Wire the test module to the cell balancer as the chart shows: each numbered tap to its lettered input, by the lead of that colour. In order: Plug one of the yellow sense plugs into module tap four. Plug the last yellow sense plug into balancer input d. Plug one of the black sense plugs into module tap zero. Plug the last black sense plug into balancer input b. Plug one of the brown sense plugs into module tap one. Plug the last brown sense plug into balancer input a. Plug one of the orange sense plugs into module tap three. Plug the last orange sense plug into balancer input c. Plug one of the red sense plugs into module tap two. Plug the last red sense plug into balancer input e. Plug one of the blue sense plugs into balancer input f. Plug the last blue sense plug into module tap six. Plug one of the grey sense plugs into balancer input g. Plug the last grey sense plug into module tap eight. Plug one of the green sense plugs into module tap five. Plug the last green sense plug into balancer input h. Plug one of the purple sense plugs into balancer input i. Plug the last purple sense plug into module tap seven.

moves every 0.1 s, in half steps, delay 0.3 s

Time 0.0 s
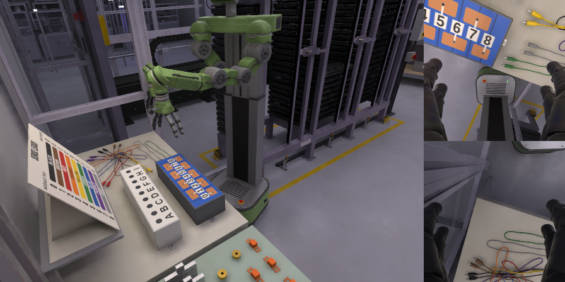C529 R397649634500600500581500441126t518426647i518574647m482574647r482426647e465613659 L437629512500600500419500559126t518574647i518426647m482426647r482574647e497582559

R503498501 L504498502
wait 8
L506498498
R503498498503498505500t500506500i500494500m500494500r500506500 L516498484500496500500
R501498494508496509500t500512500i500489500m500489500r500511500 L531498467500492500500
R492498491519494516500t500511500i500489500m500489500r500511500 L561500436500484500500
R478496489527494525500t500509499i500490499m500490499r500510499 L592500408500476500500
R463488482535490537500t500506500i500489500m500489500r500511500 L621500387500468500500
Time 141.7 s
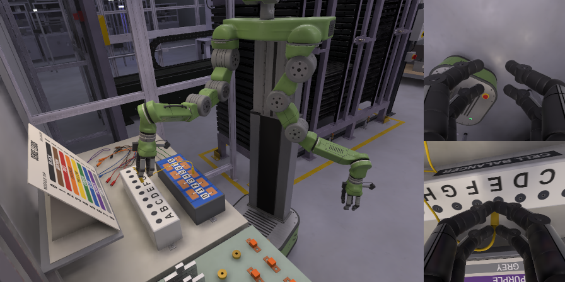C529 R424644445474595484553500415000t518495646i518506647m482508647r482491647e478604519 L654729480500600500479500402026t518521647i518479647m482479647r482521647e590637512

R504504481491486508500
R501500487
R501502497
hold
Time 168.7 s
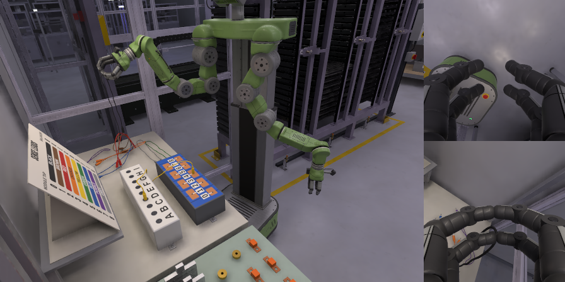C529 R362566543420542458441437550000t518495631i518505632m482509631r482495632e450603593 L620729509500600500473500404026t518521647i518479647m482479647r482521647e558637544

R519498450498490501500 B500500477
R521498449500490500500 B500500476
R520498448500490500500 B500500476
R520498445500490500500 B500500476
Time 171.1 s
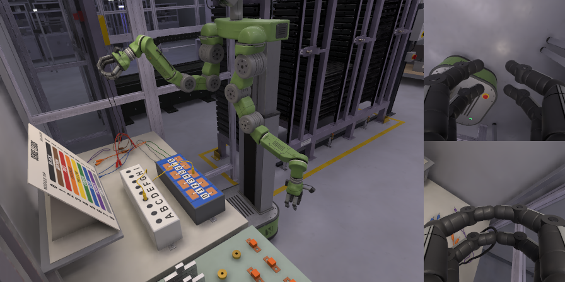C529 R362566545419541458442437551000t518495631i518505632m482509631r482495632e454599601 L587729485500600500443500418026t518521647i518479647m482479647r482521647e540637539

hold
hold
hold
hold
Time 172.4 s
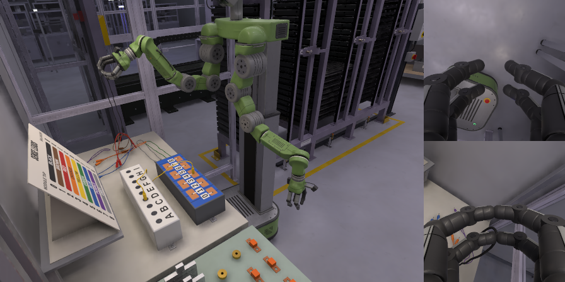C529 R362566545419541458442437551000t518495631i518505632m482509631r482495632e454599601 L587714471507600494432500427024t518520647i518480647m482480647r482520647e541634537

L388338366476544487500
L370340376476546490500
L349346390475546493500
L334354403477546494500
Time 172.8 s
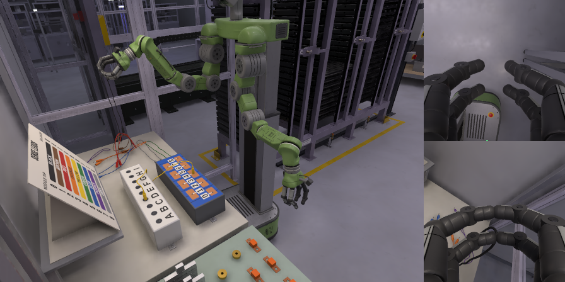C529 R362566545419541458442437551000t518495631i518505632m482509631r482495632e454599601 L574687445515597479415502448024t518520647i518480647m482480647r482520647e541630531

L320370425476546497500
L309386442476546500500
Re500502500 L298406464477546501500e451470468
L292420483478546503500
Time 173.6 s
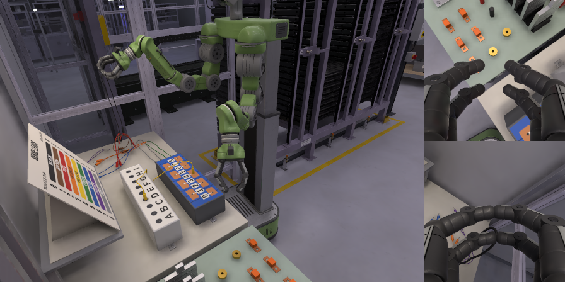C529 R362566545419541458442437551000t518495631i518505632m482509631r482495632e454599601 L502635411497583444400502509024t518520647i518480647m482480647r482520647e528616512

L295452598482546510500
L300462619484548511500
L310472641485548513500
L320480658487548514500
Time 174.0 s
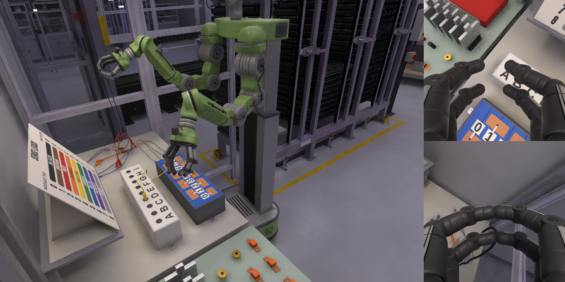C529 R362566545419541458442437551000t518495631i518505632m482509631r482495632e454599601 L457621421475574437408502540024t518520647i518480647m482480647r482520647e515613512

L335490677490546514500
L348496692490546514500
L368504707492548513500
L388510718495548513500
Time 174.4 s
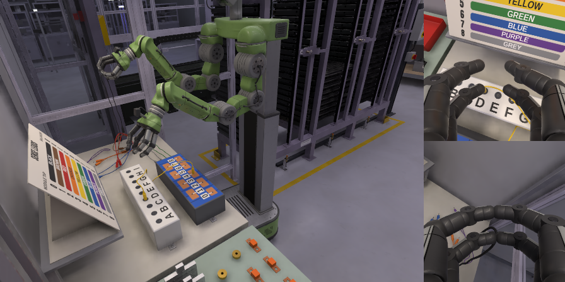C529 R362566545419541458442437551000t518495631i518505632m482509631r482495632e454599601 L416615448450565442426502567024t518520647i518480647m482480647r482520647e504613520

L410516722497544514500
R503498501 L431520713496542512500
L455528692498538511500
L471534666500532510500
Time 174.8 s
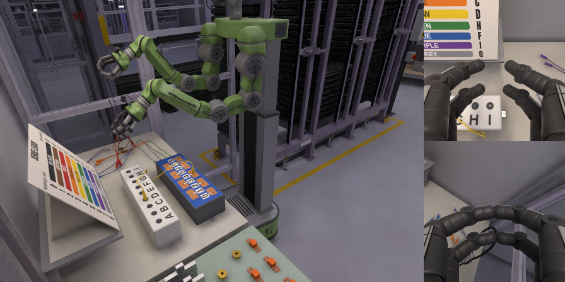C529 R362566545419541458442437551000t518495631i518505632m482509631r482495632e454599601 L385615496427556461454501589024t518520647i518480647m482480647r482520647e498617535

L484540632500526507500
L492542605501522504500
L498544572501516504500
L501542543
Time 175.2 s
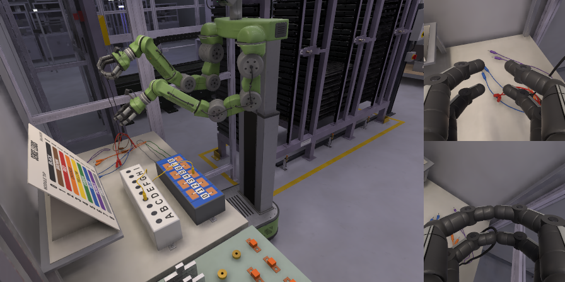C529 R361566545419541458442437551000t518495631i518505632m482509631r482495632e454599601 L375620535416550479476500597024t518520647i518480647m482480647r482520647e499621544

L504536519501504502500
L502530506
L503522501
L502514499
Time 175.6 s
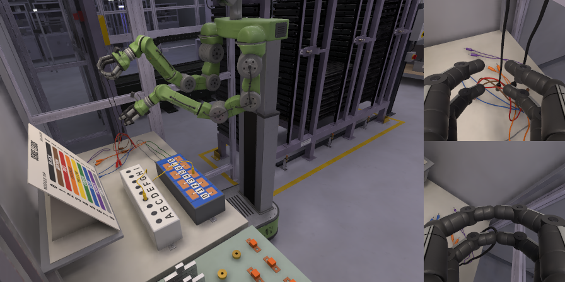C529 R361566545419541458442437551000t518495631i518505632m482509631r482495632e454599601 L374628548413548486484500599024t518520647i518480647m482480647r482520647e501624546

L503506501
hold
hold
hold
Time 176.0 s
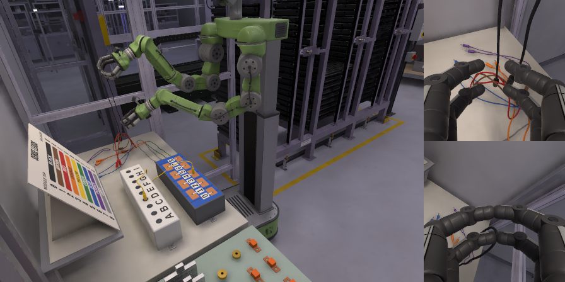C529 R361566545419541458442437551000t518495631i518505632m482509631r482495632e454599601 L374633549413548487485500599024t518520647i518480647m482480647r482520647e502626546

hold
hold
L503498498
hold
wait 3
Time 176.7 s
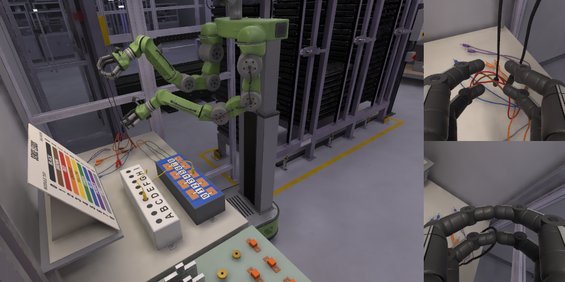C529 R361566545419541458442437551000t518495631i518505632m482509631r482495632e454599601 L374634549413548487485500599024t518520647i518480647m482480647r482520647e502626546

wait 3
L496498501
L487500499
L472502498
L459508497
L452506497
L449508496
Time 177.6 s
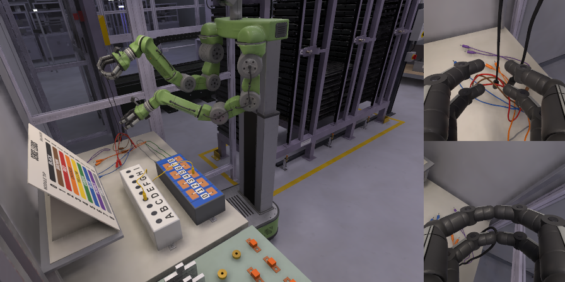C529 R362566545419541458442437551000t518495631i518505632m482509631r482495632e454599601 L372634549413548487485500599024t518520647i518480647m482480647r482520647e501625546

L451506495
L455506495t500497500i500503500m500503500r500497500
L467504498t500495500i500505500m500505500r500495500
L480506499t500495500i500505500m500505500r500495500
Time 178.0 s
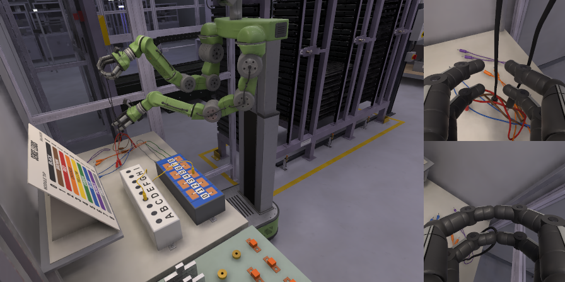C529 R361566545419541458442437551000t518495631i518505632m482509631r482495632e454599601 L361636548413548487485500599024t518520647i518480647m482480647r482520647e492622547

L493514500t500498500i500502500m500503500r500498500
L499526498t500496499i500506498m500506498r500494498
L504534499t500493497i500511496m500511496r500489496
L504540499t500491497i500514495m500513495r500486495
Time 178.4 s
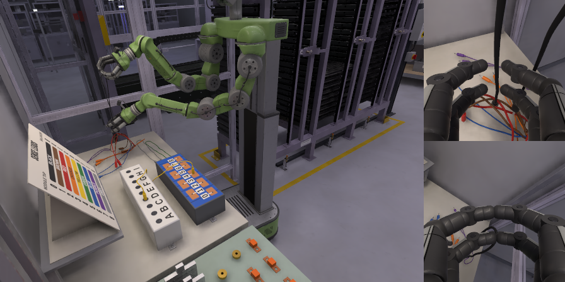C529 R361566545419541458442437551000t518495631i518505632m482509631r482495632e454599601 L355637548413548487485500599015t518515647i518484647m482484647r482516647e486619547

L503544501t500493497m500510496
L502544499t500504502i500494503m500494503r500506503
R503492501 L504542499
R503484501 L504540499i500493503
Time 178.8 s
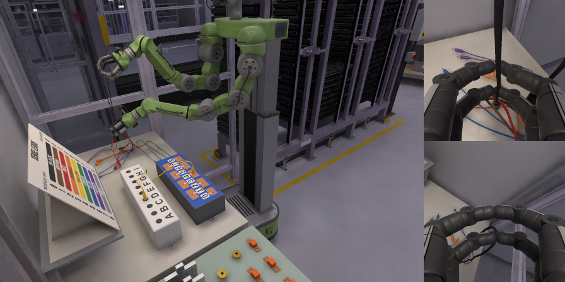C529 R361566545419541458442437551000t518495631i518505632m482509631r482495632e454599601 L354646547413548487485500599000t518508644i518495643m482493643r482506643e486621547

R504472499 L503528501t500502501
R504462499 L503518501
R504454499 L503506501
R503454501
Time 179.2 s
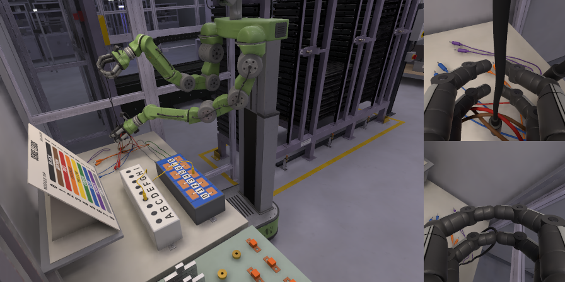C529 R361564545419541458442437551000t518495631i518505632m482509631r482495632e453597600 L354655547413548487485500599009t518512646i518488646m482488646r482512646e486623547

R504452499
R504452499
R504454499
R503458501
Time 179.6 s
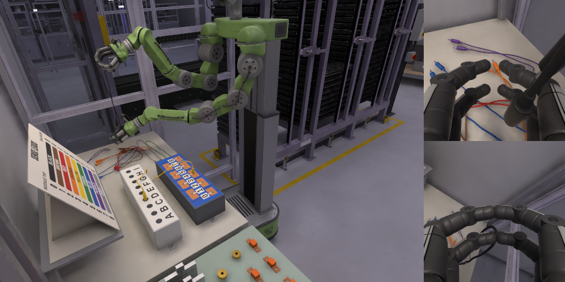C529 R361556545419541458442437551000t518495631i518505632m482509631r482495632e451592599 L354656548413548487485500599010t518513646i518487647m482487646r482512647e486623547

R504466502
R506478501
R504488499
hold
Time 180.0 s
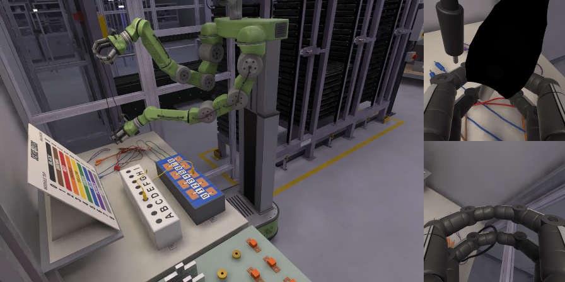C529 R361547545419541458442437551000t518495631i518505632m482509631r482495632e449585597 L354656548413548487485500599010t518513646i518487647m482487646r482512647e486623547

hold
hold
hold
hold
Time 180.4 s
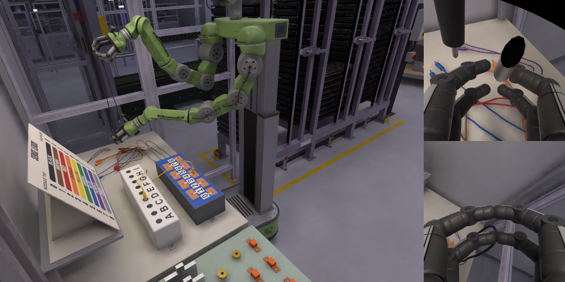C529 R361545545419541458442437551000t518495631i518505632m482509631r482495632e448583597 L354656548413548487485500599010t518513646i518487647m482487646r482512647e486623547

R504498499
R506498498
hold
hold
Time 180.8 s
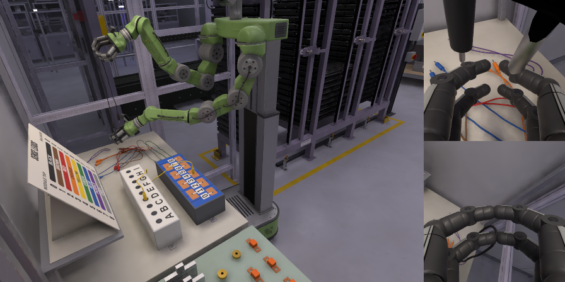C529 R361545545419541458442437551000t518495631i518505632m482509631r482495632e448583597 L354656548413548487485500599010t518513646i518487647m482487646r482512647e486623547

hold
hold
hold
hold
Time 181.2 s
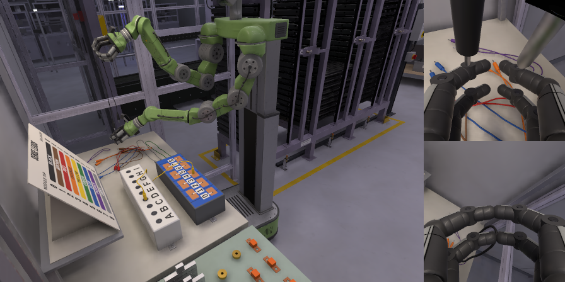C529 R362545545419541458442437551000t518495631i518505632m482509631r482495632e448583597 L354656548413548487485500599010t518513646i518487647m482487646r482512647e486623547

hold
hold
hold
hold
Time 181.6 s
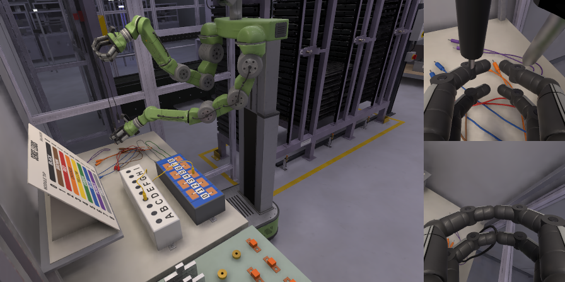C529 R362545545419541458442437551000t518495631i518505632m482509631r482495632e448583597 L354656548413548487485500599010t518513646i518487647m482487646r482512647e486623547

hold
hold
hold
hold
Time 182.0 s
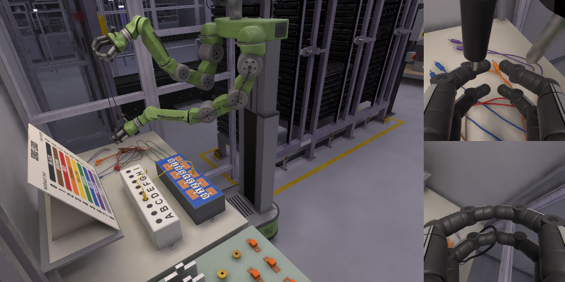C529 R362545545419541458442437551000t518495631i518505632m482509631r482495632e448583597 L354656548413548487485500599010t518513646i518487647m482487646r482512647e486623547

hold
hold
hold
hold
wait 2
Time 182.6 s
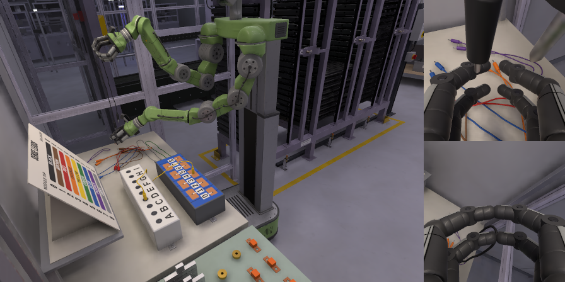C529 R362545545419541458442437551000t518495631i518505632m482509631r482495632e448583597 L354656548413548487485500599010t518513646i518487647m482487646r482512647e486623547

hold
hold
hold
hold
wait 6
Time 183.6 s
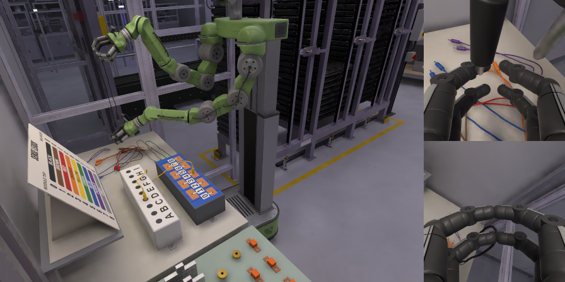C529 R362545545419541458442437551000t518495631i518505632m482509631r482495632e448583597 L354656548413548487485500599010t518513646i518487647m482487646r482512647e486623547

hold
hold
hold
hold
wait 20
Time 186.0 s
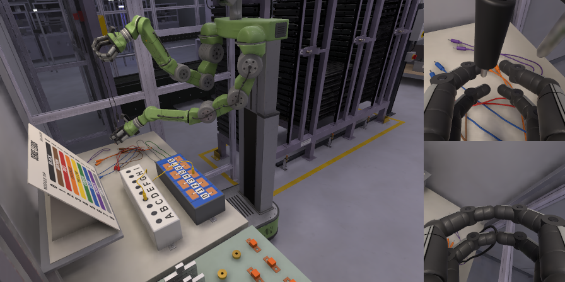C529 R362545545419541458442437551000t518495631i518505632m482509631r482495632e448583597 L354656548413548487485500599010t518513646i518487647m482487646r482512647e486623547

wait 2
L513498501
L526498502
L545498505
R506496501 L560498510
L570500510
L573498510
L570498510
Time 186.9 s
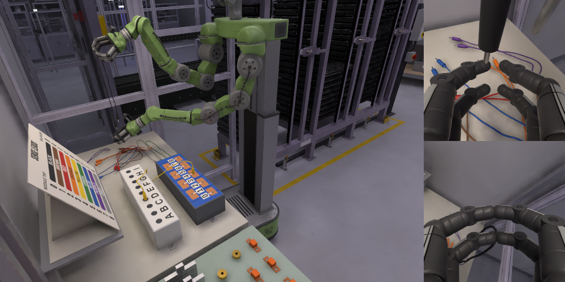C529 R362545545419541458442437551000t518495631i518505632m482509631r482495632e448583597 L359656548413548487485500599010t518513646i518487647m482487647r482512647e491625547

L562500508
L539500504
hold
hold
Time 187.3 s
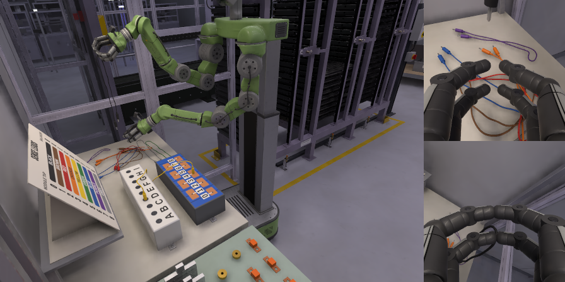C529 R362545545419541458442437551000t518495631i518505632m482509631r482495632e448583597 L373655550413548487485500599010t518513646i518487647m482487647r482512647e504631546

L500500500499500498500
hold
hold
hold
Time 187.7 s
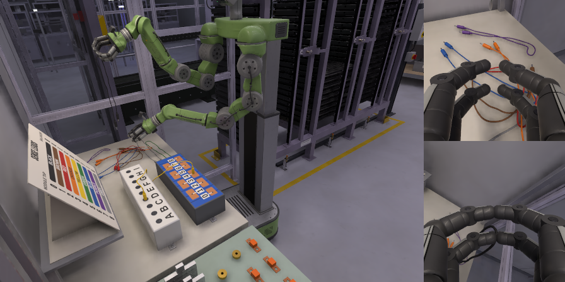C529 R362545545419541458442437551000t518495631i518505632m482509631r482495632e448583597 L378656551413548487485500599010t518513646i518487647m482487647r482512647e508633546

hold
hold
L503488501501500502500t500501500i500499500m500499500r500502500
L503472501t500507500i500493500m500493500r500507500
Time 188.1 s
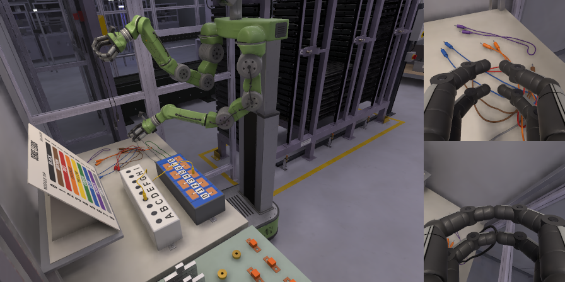C529 R362545545419541458442437551000t518495631i518505632m482509631r482495632e448583597 L378656551413548487485500599010t518513646i518487647m482487647r482512647e508633546

L503450501i500493500m500493500r500507500
L503430501
L501412502
L502402499
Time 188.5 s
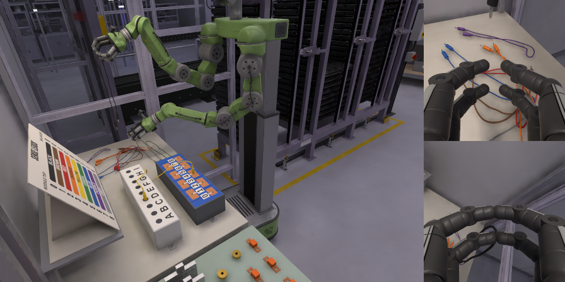C529 R362545545419541458442437551000t518495631i518505632m482509631r482495632e448583597 L378652551413548487485500599017t518517647i518484647m482484646r482516646e508632546

L501396494
L503396486500496500500
L502404457500492500500
R504498499 L506414421501486497500
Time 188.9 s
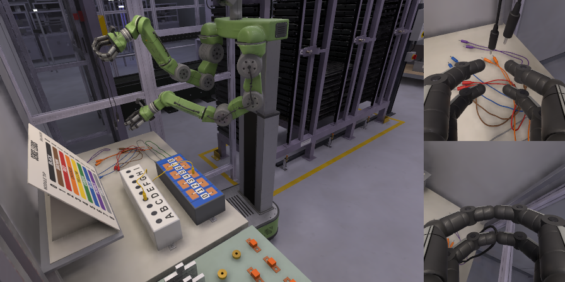C529 R362545545419541458442437551000t518495631i518505632m482509631r482495632e448583597 L378631551413548487486500599023t518520646i518480647m482480647r482520647e505626547

R508502494500498500500 L515432373499476496500
R514510488501496502500 L523452333499468496500
R521520478504494502500 L540476297501462494500
R526530467504490502500 L558492278503458493500
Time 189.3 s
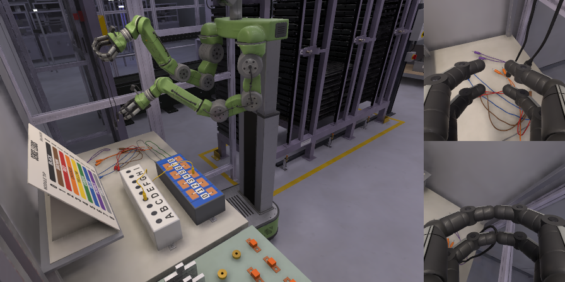C529 R362545545419541458441437551000t518495631i518505632m482509631r482495632e449583597 L379614535415549479476500597024t518520646i518480647m482480647r482520647e500620544

R535542456506486501500 L585510271503454493500
R544554448507482503500 L608522272503452493500
R552562442508478504500 L632530280504450492500
R554566438508476504500 L649530290506448491500
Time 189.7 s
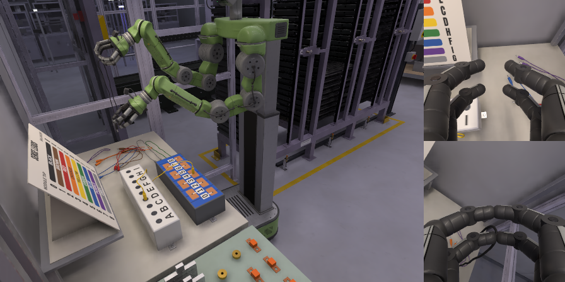C529 R366550540421541454440435547000t518495631i518505632m482509631r482495632e451586596 L388611496425552460453500588024t518520646i518480647m482480647r482520647e500618535

R555568435508476504500 L665534306506448491500
R552568435509478503500 L677534320506450491500
R552572435509478503500 L695538339508450490500
R553570436508476504500 L711542359509448492500
